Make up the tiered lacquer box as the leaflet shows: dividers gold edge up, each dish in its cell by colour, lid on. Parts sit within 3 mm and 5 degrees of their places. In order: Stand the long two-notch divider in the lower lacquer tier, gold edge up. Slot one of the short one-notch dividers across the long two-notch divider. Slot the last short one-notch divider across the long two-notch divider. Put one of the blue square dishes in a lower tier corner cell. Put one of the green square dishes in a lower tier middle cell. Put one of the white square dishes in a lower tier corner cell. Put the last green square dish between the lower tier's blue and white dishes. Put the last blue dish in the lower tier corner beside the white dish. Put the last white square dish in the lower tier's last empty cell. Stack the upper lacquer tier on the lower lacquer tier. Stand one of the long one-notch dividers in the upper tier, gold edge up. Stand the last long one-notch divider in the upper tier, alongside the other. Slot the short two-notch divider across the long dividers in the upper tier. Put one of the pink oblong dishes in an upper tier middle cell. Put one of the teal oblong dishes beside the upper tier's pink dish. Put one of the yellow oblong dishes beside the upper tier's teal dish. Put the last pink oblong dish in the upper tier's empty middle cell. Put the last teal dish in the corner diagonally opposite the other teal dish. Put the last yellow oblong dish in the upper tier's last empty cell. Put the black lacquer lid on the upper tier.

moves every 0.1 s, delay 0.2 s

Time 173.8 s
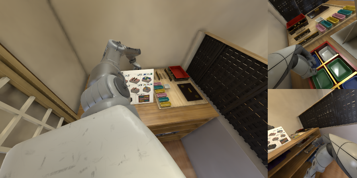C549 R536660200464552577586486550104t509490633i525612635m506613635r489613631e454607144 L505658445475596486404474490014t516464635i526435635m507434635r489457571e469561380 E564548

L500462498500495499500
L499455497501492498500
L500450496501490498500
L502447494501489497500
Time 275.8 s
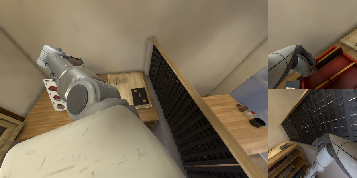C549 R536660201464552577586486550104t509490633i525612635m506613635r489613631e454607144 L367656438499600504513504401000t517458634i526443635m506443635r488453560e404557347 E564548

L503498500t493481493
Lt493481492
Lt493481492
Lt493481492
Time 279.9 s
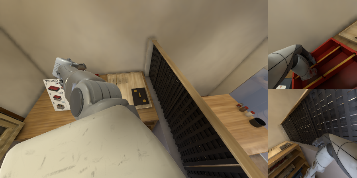C549 R536660201464552577586486550104t509490633i525612635m506613635r489613631e454607144 L367669438499600501515501401013t516464633i526435636m506435635r488453560e409572349 E564548

hold
L502485499m501499501
L502472499500501500500
L503468499499507500500
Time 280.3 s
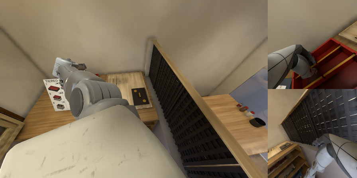C549 R536660201464552577586486550104t509490633i525612635m506613635r489613631e454607144 L367667438499600501515501401013t516464634i525434635m506435635r488453560e408569349 E564548

L505469499499514500500e490488491
L506471499500518500500t500501500m499500500e491495492
L509474500500520499500
L512478500500520499500
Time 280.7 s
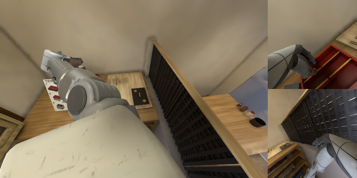C549 R536659201464552577586486550104t509490633i525612635m506613635r489613631e454607144 L369654438498600501497501400014t516464634i525434635m507434636r488453560e403560346 E564548

L515481500500520499500
L519485500499519499500
L521490500499519499500
L523494501499520499500
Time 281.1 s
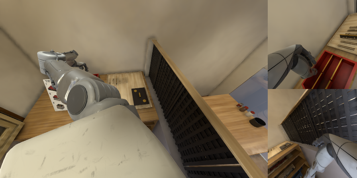C549 R536659201464552577586486550104t509490633i525612635m506613635r489613631e454607144 L375646439499600501468500405015t516465634i525434635m506434636r488453560e403561345 E564548

L524497501499519499500
L526499501500519500500
L525499501500518500500
L520500500499514500500
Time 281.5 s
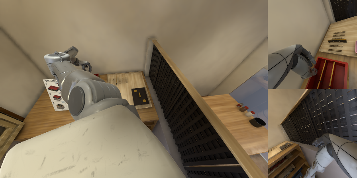C549 R536659201464552577586486550104t509490633i525612635m506613635r489613631e454607144 L384645440499600501442500419015t516465634i525434635m506434636r488453560e407565349 E564548

L514500500499510500500
L511500500500507500500
L513501500500507500500e521511516
L512502497499507500500e520516513
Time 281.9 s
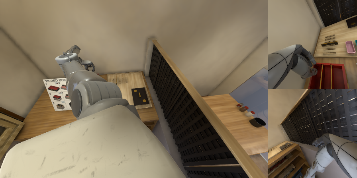C549 R536659200464552577586486550104t509490633i525612635m506613635r489613631e454607144 L390645440500600501429500430015t516465634i525434635m506434636r488453560e415569356 E564548

L509503495498504500500e511513505
Le503507500
hold
L502498498500500500500
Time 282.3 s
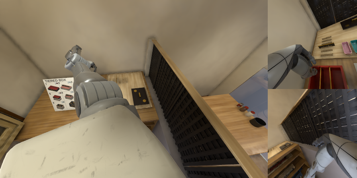C549 R536659200464552577586486550104t509490633i525612635m506613635r489613631e454607144 L393647440500600499424500435015t516465634i525434635m506434636r488453560e421574359 E564548

hold
L502498498
L503496500501501501500
L506488508503503502500
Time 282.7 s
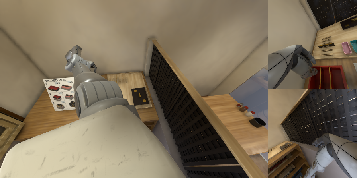C549 R536659201464552577586486550104t509490633i525612635m506613635r489613631e454607144 L393646440500600499424500435015t516465634i525434635m506434636r488453560e420574359 E564548

L513477519506506504500e497493498
L525470526509510505500e490489497
L541473525508514505500e490487494
L556484515505516503500e490485495
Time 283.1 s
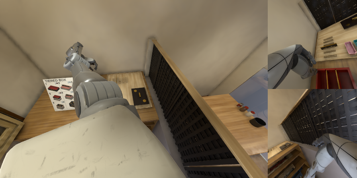C549 R536659200464552577586486550104t509490633i525612635m506613635r489613631e454607144 L398638448495600508418501442015t516465634i525434635m506434636r488453560e418571358 E564548

L566501498500516499500e491484496
L565517480495515497500e492485496
L556526468492512496500e494488497
L541526465491508496500e496492497
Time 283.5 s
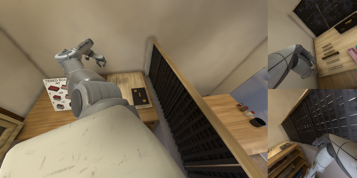C549 R536659201464552577586486550104t509490633i525612635m506613635r489613631e454607144 L423638449495599510407499463015t516465634i525434635m506434636r488453560e413564356 E564548

L524517473493504496500e498496498
L511508485
hold
hold
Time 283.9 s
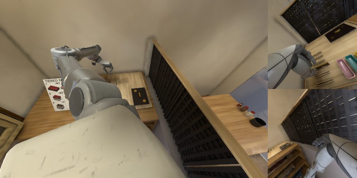C549 R536659201464552577586486550104t509490633i525612635m506613635r489613631e454607144 L435647438500600501405500470015t516465634i525434635m506434636r488453560e411560354 E564548

hold
L502499499
L504499499 B500501501
L508499499500501500500 B499501503
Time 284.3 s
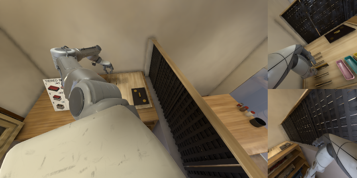C549 R536659201464552577586486550104t509490633i525612635m506613635r489613631e454607144 L435647438501600500405501470015t516465634i525434635m506434636r488453560e411561354 E564548

L511499500 B498502505
L514499500500501500500 B498503507
L518499499500502500500 B498504509
L522499500500503500500 B497504510
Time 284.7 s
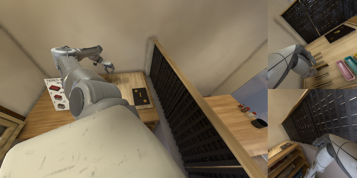C549 R536659201464552577586486550104t509490633i525612635m506613635r489613631e454607144 L439647438501600500404501471015t516465634i525434635m506434636r488453560e412561355 E564548

L525498500500503500500 B497505512
L527498499500502500500e508496508 B497506514
L530499499500503500500 B496507515
L534499499500503500500 B495507517
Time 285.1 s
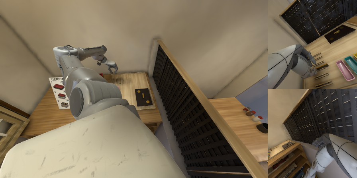C549 R536659201464552577586486550104t509490633i525612635m506613635r489613631e454607144 L450647438500600500403500475015t516465634i525434635m506434636r488453560e415559357 E564548

L536499498500504500500 B495507518
L538498497500504500500 B495508519
L540498497501504500500e513497510 B494509520
L542499497501504500500e514497510 B494509522
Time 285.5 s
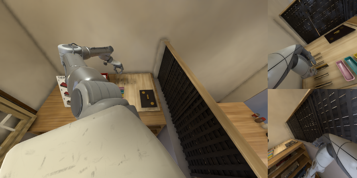C549 R536659201464552577586486550104t509490633i525612635m506613635r489613631e454607144 L465647437500600499402500480015t516465634i525434635m506434636r488453560e419559361 E564548

L543499495500504499500e515502511 B494509522
L544498494500505499500e516504511 B494510523
L545498493500505500500e517502510 B493510523
L545499493500505500500e517503509 B493510524
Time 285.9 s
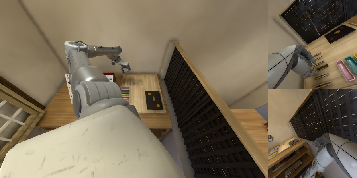C549 R536659201464552577586486550104t509490633i525612635m506613635r489613631e454607144 L483646436500600500401500487015t516465634i525434635m506434636r488453560e425557365 E564548

L546499492501505499500e518505510 B493510524
L546499491501505499500e517509509 B494510524
L545498490500504500500e517510508 B494510524
L545499489500504500500e520510509 B493510524
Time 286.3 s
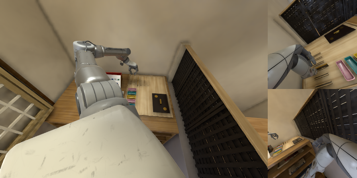C549 R536659201464552577586486550104t509490633i525612635m506613635r489613631e454607144 L503647433500600500400500495015t516465634i525434635m506434636r488453560e433559370 E564548

L544498489500505499500 B493510523
L542498488500505499500 B494509522
L540499487501504500500 B494509522
L539498487501504500500 B494509521
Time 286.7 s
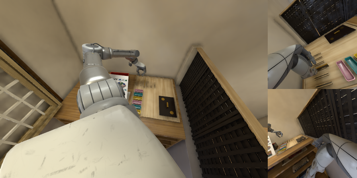C549 R536660201464552577586486550104t509490633i525612635m506613635r489613631e454607144 L523648428500600499400500502015t516465634i525434635m506434636r488453560e442565373 E564548

L537499487500504499500 B495509520
L535499488500504499500 B495508519
L532499488501504500500 B495507518
L530498488501503500500 B495507517
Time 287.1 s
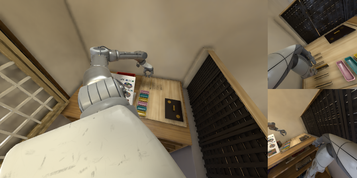C549 R536660201464552577586486550104t509490633i525612635m506613635r489613631e454607144 L539648423500600499400500508015t516465634i525434635m506434636r488453560e450570375 E564548

L527498488500503499500 B496507515
L523498490 B496506513
L520499491500502500500 B497505512
L518499491 B497504510
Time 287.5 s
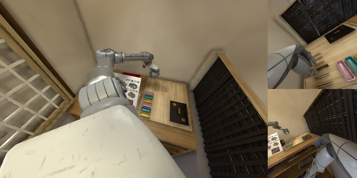C549 R536660201464552577586486550104t509490633i525612635m506613635r489613631e454607144 L551647418500600499401500512015t516465634i525434635m506434636r488453560e457574376 E564548

L515499492500502500500 B498503508
L511498494 B498503507
L507498495 B499502505
L504499497
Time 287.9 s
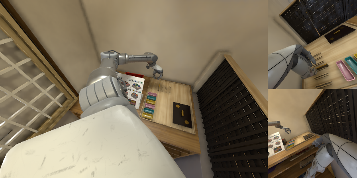C549 R536660201464552577586486550104t509490633i525612635m506613635r489613631e453607144 L557647416500600500401500515015t516465634i525434635m506434636r488453560e461576377 E564548

hold
L501499498
hold
hold
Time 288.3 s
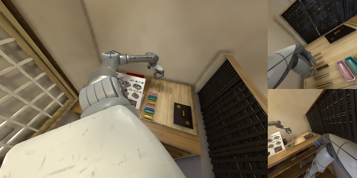C549 R536660201464552577586486550104t509490633i525612635m506613635r489613631e453607144 L558647415500600499401500515015t516465634i525434635m506434636r488453560e462577377 E564548

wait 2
Le502486504
Le504474507
L500497499e506472507
Le507475506
